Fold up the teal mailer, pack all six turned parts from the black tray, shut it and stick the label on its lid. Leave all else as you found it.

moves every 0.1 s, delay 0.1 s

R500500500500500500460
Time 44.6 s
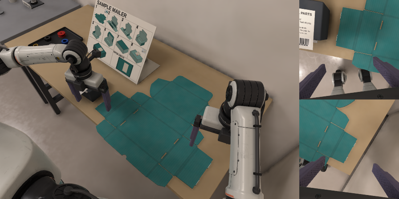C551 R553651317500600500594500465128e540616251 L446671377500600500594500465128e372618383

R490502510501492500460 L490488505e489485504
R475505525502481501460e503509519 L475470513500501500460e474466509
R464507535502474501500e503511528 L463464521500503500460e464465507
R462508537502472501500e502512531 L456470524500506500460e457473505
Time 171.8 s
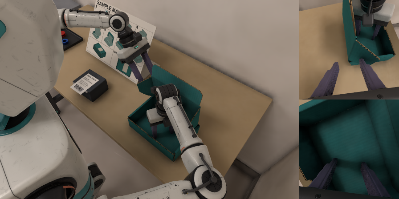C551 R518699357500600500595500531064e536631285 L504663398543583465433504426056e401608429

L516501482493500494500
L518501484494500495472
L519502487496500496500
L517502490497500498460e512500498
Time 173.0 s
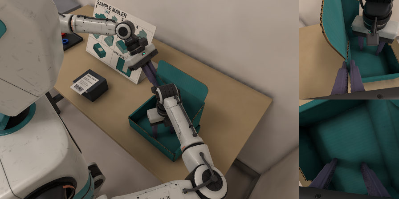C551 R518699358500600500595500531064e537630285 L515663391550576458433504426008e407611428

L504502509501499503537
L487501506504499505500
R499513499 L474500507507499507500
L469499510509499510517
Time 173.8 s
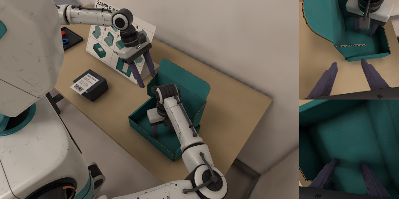C551 R518699358500600500595500531064e537630285 L501660400530592477433503426064e407601428

hold
hold
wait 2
L502502502
hold
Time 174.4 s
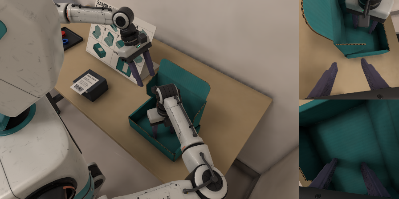C551 R518699358500600500595500531064e537630285 L501660400529593477433503426064e407601428

hold
hold
R500512499504499501500 L504473503507499505506e514477493
R500512499508499502500 L509446504515499509500e532455482
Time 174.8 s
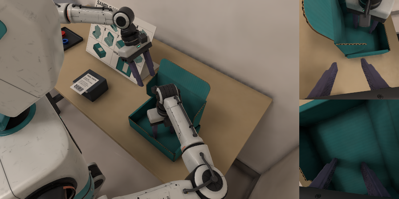C551 R518699358500600502595500531064e537631283 L501656401527594481434504425064e410598427

R500512499510499503500 L521446493519499513500
R500512500510499503500 L532463482519499515492
R501512500509500503500 L539481473514500511500
R501512500510500503500 L538496470510500504460
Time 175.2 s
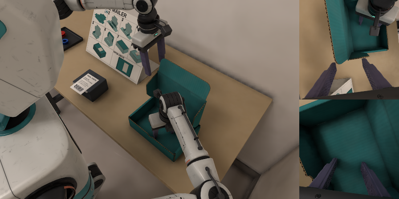C551 R518698358495599516595500531064e539633274 L513638394509599505433510427070e435582409

R501512500510500503500 L524504482509500497460
R501512500509500503500 L510504495509500492460e497492498
R501512500 L503502502505500493468e491493505
L503502505503500496500
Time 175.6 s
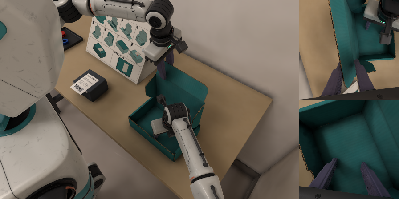C551 R518698358491596528595500531064e540635266 L519639389516597517434523429030e439579405

L514506515508500492500
L525509527516500486500
L529514531518500483500
L528519531518500484500e500504502
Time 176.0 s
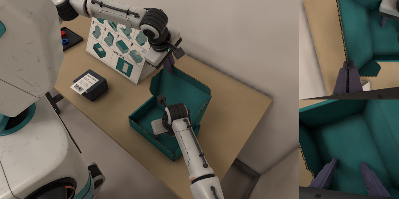C551 R518698358491596528595500531064e540635266 L526641396529590532439544434002e438579406

L526526529518500484500e504507500
L525532527518500484500
L522537524517500485500
L518539520515500487500
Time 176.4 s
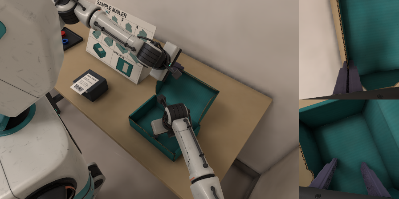C551 R518698358491596528595500531064e540635266 L538653409552563557457577453002e441585406

L510527511509500493500
L503513504502500499500
hold
hold
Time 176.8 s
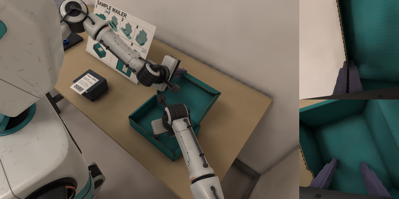C551 R518698358491596528595500531064e540635266 L541659412557554562463584460002e444590405

L501502501500500500500
hold
hold
hold
L501502501
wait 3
L501502501500500500540
hold
hold
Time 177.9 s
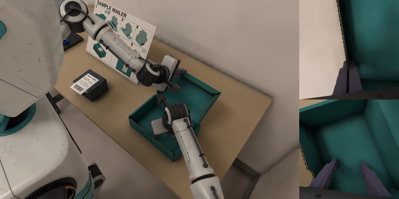C551 R518698358491596528595500531064e540635266 L541658412557554562463584460004e444590405

hold
hold
hold
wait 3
L490496490499500502500
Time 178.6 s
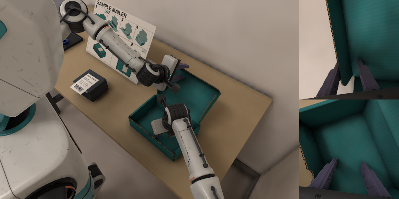C551 R518698358491596528595500531064e540635266 L541658412557554562464584461042e444590405

L474484474498500502528
R501495499 L463473467495500504500e484472502
R501468500500499500536 L457470468491499509500e477468504
R503444499501498499500 L453469471486499514500e472471507
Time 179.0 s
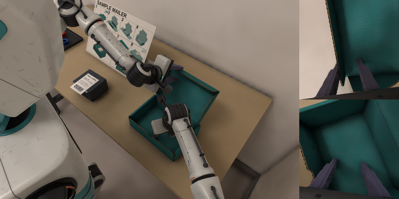C551 R518697357491596527595500531064e540634266 L531651403556558560461582457042e440583406

R506439492500496498500 L450468472482500517540e468475510
R517457478500490497500 L447470480481497516540
R531481462499481495500 L444474491482492514533
R541497452498476494500 L446481509485486507500
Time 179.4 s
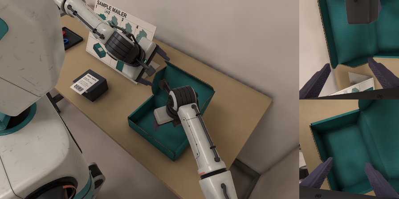C551 R524674351492596527591496542100e543623258 L506636391537583541446556437120e422571412

R543501450498475494508 L450490531491479500500e455500519
R543510464498479499500 L453497545495475496500e452504518
R543523484498485507500 L455499549497473494500e452509516
R526532503498491508500 L456500551497472493500e453513514
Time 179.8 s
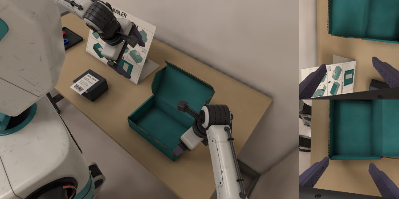C551 R543676333487597521571495570108e542623246 L485632405527588540470547417124e401574420

R497534518499496504500 L456500550497472493500e454515511
R474526527 L455502550497473494500e456517508
R464512532 L457506549496474494500e457521506
R462503535 L460511550495474494500e462523504
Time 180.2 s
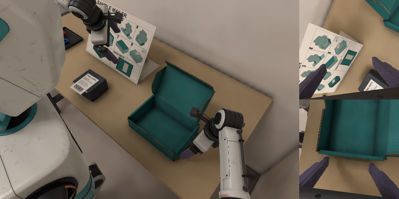C551 R542688340479596519567500574108e542627253 L468633424520587544506544410124e386579423

R461500535 L462517549494474495500e466524502
R461500534 L463521548493475495500e470524500
R461500534 L464522548493475495500
R461499535 L465523547493476494500
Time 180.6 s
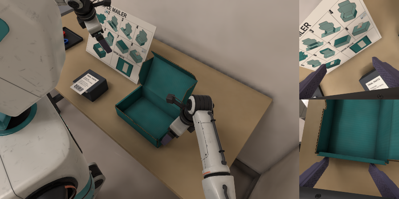C551 R523688357480596519568500574108e541630271 L449640448510591541549531418124e367592424

R461500534500500500492 L466524547493476493500
R481496513500502500500 L467525546493477492500
R514490481500505499500 L467526546493477491500
R532486457500510499500e513489453 L468525545494477490500
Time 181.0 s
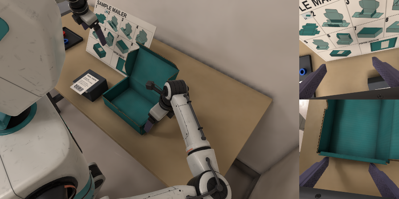C551 R510688367480596518568500573104e538630281 L436650466507594533575517436124e360599423

R530486448499516498500 L469524545494478490500
R526486446498520497500 L476518534496484493500
R526487445497521497500 L490508516499493497500
R526488444497522498500 L500500503
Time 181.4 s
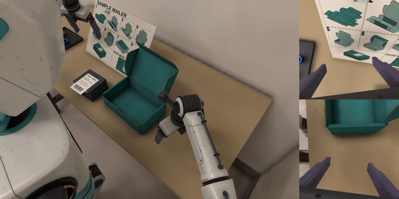C551 R523681346489597521583498556100e542626258 L422661484510596526592501461124e356604421

R526488444497522498500
R526487444497521497500 L501499500500500500500
R526487444497521497500 L500500500
R525487444496521498500
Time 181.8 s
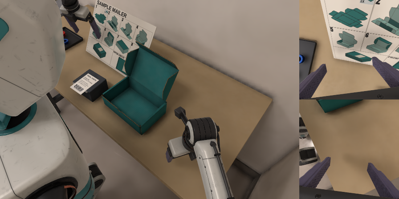C551 R536675319501598520597494522100e537619228 L422661485511596526593500462124e356604421

R525487444496521498500
R526486445497522497500
R525487445497522497500
R518490459498515498500
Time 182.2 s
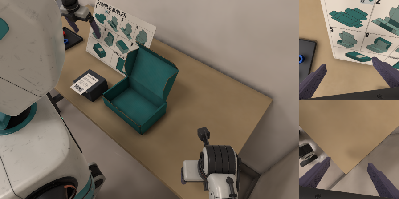C551 R547669294511598514599491489100e527613210 L422661485511596526593500462124e356604421

R508496482499506499500
hold
hold
hold
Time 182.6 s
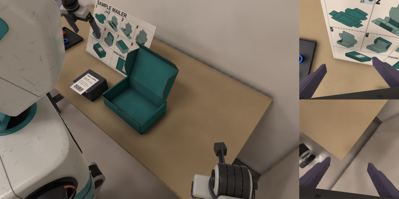C551 R551667287513598512597489480100e524612207 L422661485510596526593500462124e356604421

hold
R500500500
L500499499
hold
L500499499
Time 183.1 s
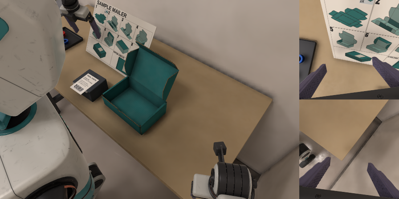C551 R551667287513598511597489480100e524612207 L422660485510596526593500462124e356604421

hold
hold
B499500501
B495500509
B489500523
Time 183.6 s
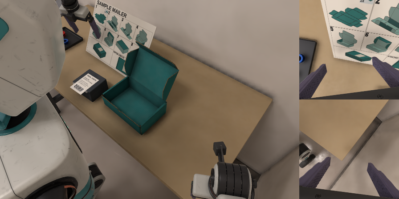C551 R550667288513598511598489481100e525612207 L420660484510596527593500463124e354604420

L498500500 B481499538
R499499501 L497500500 B475499550
B470498560
L499500500 B466498567
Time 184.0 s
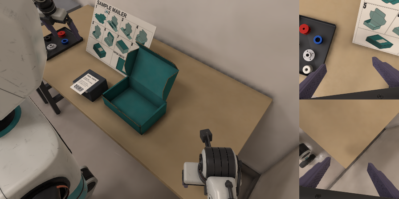C551 R544667298512598513599489493100e528612214 L391660477507596527597500475124e337604409

R500500500 B464498571
L499499499 B465498571
B467498567
L501500500 B470498559
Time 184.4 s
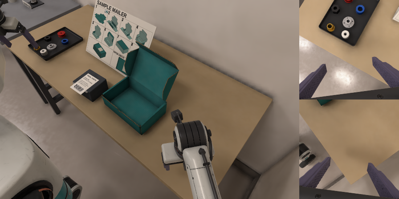C551 R530667314509598515598489514100e532612228 L341660456501596528600500496124e304604378

B475498549
B482499538
R501501500 L502500501 B489500524
L502501502 B497500508
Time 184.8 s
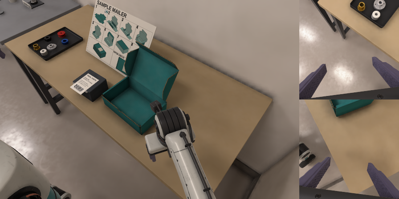C551 R519667322507598516595489528100e534612239 L313660436497596529600500510124e285604351

R501500499 B508500498
L502500501 B521500493
B535500490
B546500488
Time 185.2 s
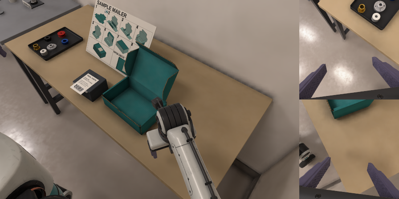C551 R522667326507598517596489527100e535612242 L317660442497596529600500509124e286604353

B554499486
B559499484
B560499483
B559499483
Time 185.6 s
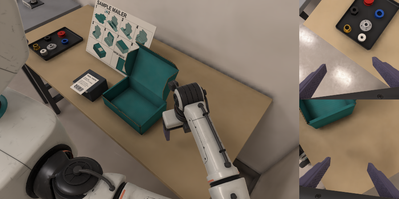C551 R535667343507598516597489523100e543612257 L335660468498596528600500505124e299604379

B554499485
B546500487
B535500490
B523500494
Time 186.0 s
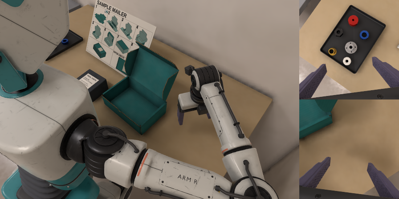C551 R547667358508598515598489519100e552612272 L353660492499596528600501500124e314604406

B510500497
hold
hold
R500500500
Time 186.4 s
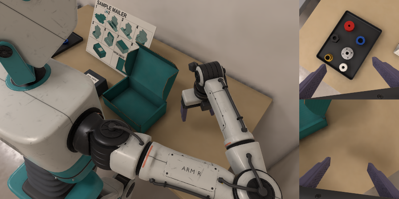C551 R549667360508598515598489518100e555612276 L356660495500596528600500499124e318604413

hold
hold
hold
L492506517503489501460
L485513534506477502460
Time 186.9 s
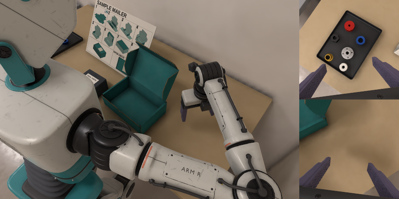C551 R549667360508598516598489518100e555612276 L356660496499596529600500502124e319604413

L482516540507473503460
L481515540508473503460
L481516539508473503466
L482521537508474503500
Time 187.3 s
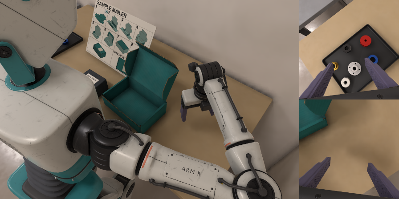C551 R549667360508598516598489518100e555612276 L349666511485593534593502536084e327602421

L486534530507479502500
L490543521505486502500e527514516
L494530510503493501500e515510509
L498510503e504504503
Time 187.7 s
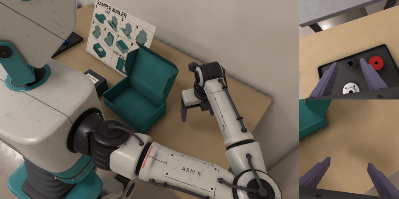C551 R549667360508598516598489518100e555612276 L343680524471589535578501563060e341606430

L499501500e499499499
hold
hold
hold
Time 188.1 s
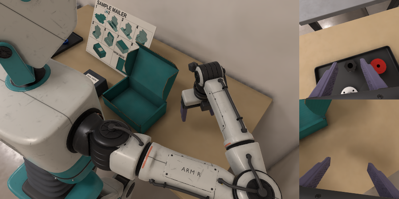C551 R549667360508598516598489518100e555612276 L342683525470588536576500564060e341607431

L500500500
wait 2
L500517500
L501532501
L501532501
L500522500
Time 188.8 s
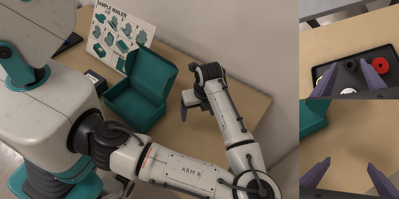C551 R549667360508598516598489518100e555612276 L342690525470588536576500565060e343610432

L500512500
L500505500500500500460
L500502500500500500460
L500500500500500500460
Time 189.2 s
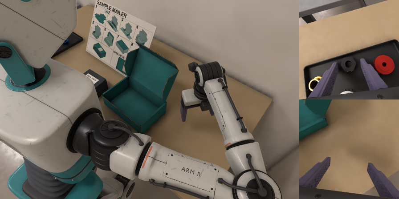C551 R549667360508598516598489518100e555612276 L342696525470588536576500565060e345613432

L500500500
hold
L500500500500500500460
hold
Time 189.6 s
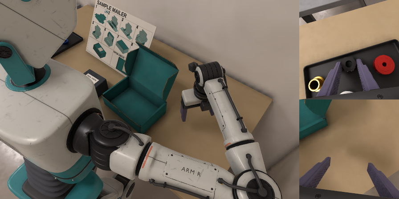C551 R549667360508598516598489518100e555612276 L342696525470588536576500565041e345613432

hold
hold
hold
L499500499
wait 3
L500489500
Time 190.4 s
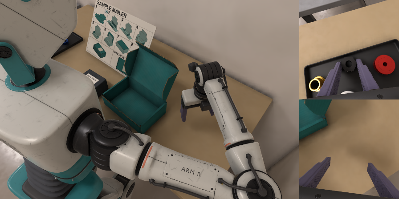C551 R549667360508598516598489518100e555612276 L342696525470588536576500565041e344613432

L501475499
L507458495500502500500
L516451487500505500500e481476490
L529465474500510500500e474481484
